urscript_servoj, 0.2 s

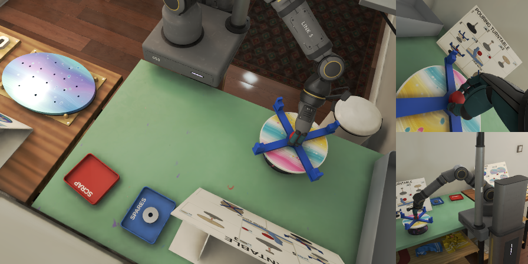R joints -78 43 -2 82 -44 56 103, 278 475 110, 0 0 -100, 100 -2 0, 26, tips 20 20 104, 18 60 105, 3 58 104. Torso joints 577. Base. Camera 759 361 851, -44 -18 -88, -42 91 3
servoj([-1.3529, 0.7477, -0.0282, 1.4274, -0.7672, 0.9694, 1.8036])
rq_move(173)
set_thumb([0.020, 0.020, 0.104])
set_index([0.018, 0.060, 0.105])
set_middle([0.003, 0.058, 0.104])
set_torso([0.577])
set_base([0.000, 0.000, 0.0000])

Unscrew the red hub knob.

servoj([-1.3279, 0.6834, -0.0191, 1.5346, -0.8307, 0.8219, 1.7089])
rq_move(216)
set_thumb([0.012, 0.047, 0.094])
set_index([0.017, 0.042, 0.100])
set_middle([0.004, 0.052, 0.102])
set_base([0.000, 0.000, -0.0001])
